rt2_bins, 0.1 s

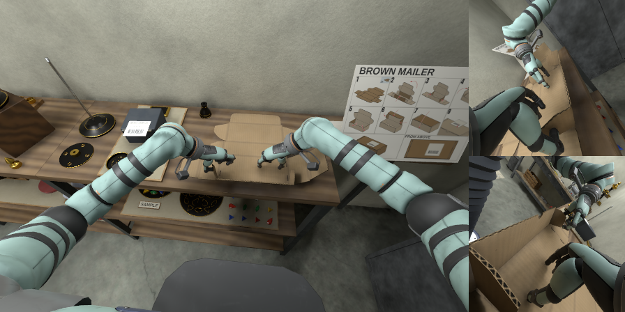R 481 -66 15, 7 1 -100, -1 100 0, 36, tips 12 6 105, 13 72 106, 5 37 63. L 442 94 39, 5 -10 -99, -42 90 -11, 26, tips 13 -13 91, 13 -66 91, 5 -37 63. Base. Head 6 50. Camera 97 11 579, 59 7 -80, 10 -99 0

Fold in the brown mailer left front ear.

0 128 128 128 128 128 128 190 128 128 128 128 128 128 128 128 128 126 120 129 128 128 114 176 128 128 128 128 128 128 128 128 128 128 128 128 128 128
